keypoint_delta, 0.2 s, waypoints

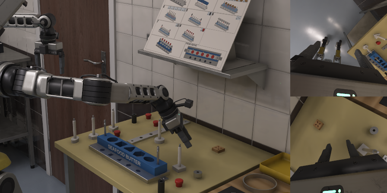R 160 682 1502, 53 84 -2, -8 3 -100, 48. L -405 509 1856, 0 100 0, 91 0 -42, 110. Base. Camera 757, 0 32 95, 100 0 0

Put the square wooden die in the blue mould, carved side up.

R528506501492496524515497524 L500500500
